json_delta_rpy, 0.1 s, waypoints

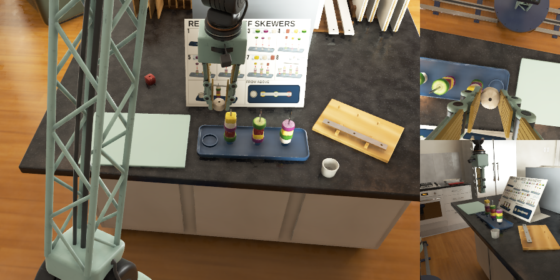R 614 -200 214, 0 3 -100, -4 100 3, 34. Camera -220 -251 1018, 65 6 -76, 9 -100 -1

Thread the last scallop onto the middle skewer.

{"arm": {"position": {"x": 18.1, "y": -98.9, "z": -2.5}, "rotation": {"roll": -1.6, "pitch": -0.2, "yaw": 0.2}, "grip": 0.17}}
